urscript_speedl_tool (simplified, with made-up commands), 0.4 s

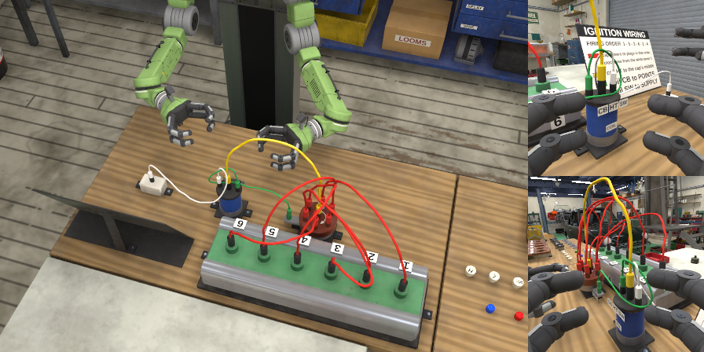R -200 1229 1102, 67 -1 -74, -74 1 -67, 50, tips 18 -33 132, 18 33 132, -18 33 132, -18 -33 132. L -28 1294 1076, -84 -2 -54, -54 0 84, 49, tips 18 33 132, 18 -32 132, -18 -33 132, -18 32 132. Base. Camera 2252, -2 79 61, 100 2 0

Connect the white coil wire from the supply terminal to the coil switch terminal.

right: speedl(in_tool([-0.002, -0.002, 0.001, 0.00, 0.00, 0.00]), a=5)
right: rq_move(154)
right: set_thumb([0.000, 0.000, 0.000])
right: set_index([0.000, 0.000, 0.000])
right: set_middle([0.000, 0.000, 0.000])
right: set_ring([0.000, 0.000, 0.000])
left: speedl(in_tool([-0.001, -0.001, 0.001, 0.00, 0.00, 0.00]), a=5)
left: rq_move(154)
left: set_thumb([0.000, 0.000, 0.000])
left: set_index([0.000, 0.000, 0.000])
left: set_middle([0.000, 0.000, 0.000])
left: set_ring([0.000, 0.000, 0.000])
set_base([0.000, 0.000, 0.000])
